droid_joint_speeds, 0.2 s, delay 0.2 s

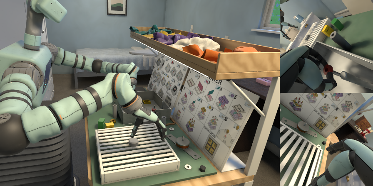R joints 10 85 16 115 92 -89 70, 487 -450 146, 0 0 -100, 97 -26 0, 81, tips 13 -10 103, 18 89 104, 3 90 105. L joints 78 31 -54 82 121 -81 -29, 515 -43 57, 3 -9 -100, 31 95 -8, 8, tips 15 -24 91, 16 -52 92, 5 -38 53. Torso joints 158. Base. Camera 296 -978 521, 27 89 -37, 96 -27 4

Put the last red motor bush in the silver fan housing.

[0.00, 0.00, 0.00, 0.00, 0.00, 0.00, 0.00, 0.00, 0.000, 0.000, 0.000, 0.000, 0.000, 0.000, 0.000, 0.000, 0.000, -0.03, -0.01, 0.00, -0.01, -0.03, 0.02, -0.03, 1.00, 0.000, 0.000, 0.000, 0.000, 0.000, 0.000, 0.000, 0.000, 0.000, 0.000, 0.000, 0.000, 0.00]
